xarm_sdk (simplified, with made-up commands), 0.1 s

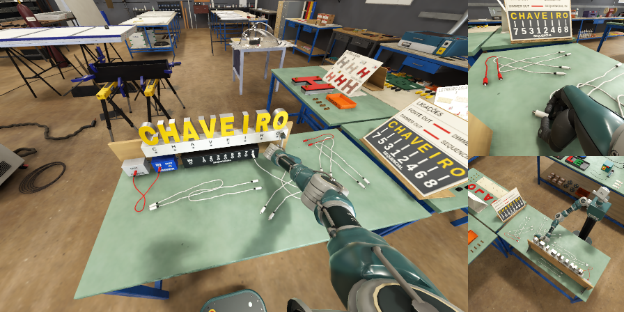R 652 -459 -1, 48 -33 -81, -58 -81 -1, 1, tips 18 34 106, 19 57 107, 6 43 70, -10 40 62, -21 40 56. Base. Head -11 46. Camera 132 -20 668, 68 -14 -72, -20 -98 0
arm.set_servo_cartesian([652.2, -459.4, -1.0, -179.3, -35.9, -35.9])
arm.set_gripper_position(6)
arm.move_thumb(17.9, 34.4, 105.5)
arm.move_index(18.7, 56.6, 107.0)
arm.move_middle(6.1, 43.4, 69.9)
arm.move_ring(-10.0, 39.9, 62.1)
arm.move_little(-20.8, 40.0, 55.7)
base.move(0.0, 0.0, 0.0)
head.move(-11.5, 45.8)

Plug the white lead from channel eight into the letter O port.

arm.set_servo_cartesian([651.9, -459.0, 0.6, -179.1, -36.2, -36.0])
arm.set_gripper_position(0)
arm.move_thumb(17.9, 40.9, 102.3)
arm.move_index(20.0, 49.7, 103.8)
arm.move_middle(6.1, 43.4, 67.0)
arm.move_ring(-9.9, 39.9, 59.2)
arm.move_little(-20.5, 40.0, 54.5)
head.move(-11.4, 45.8)
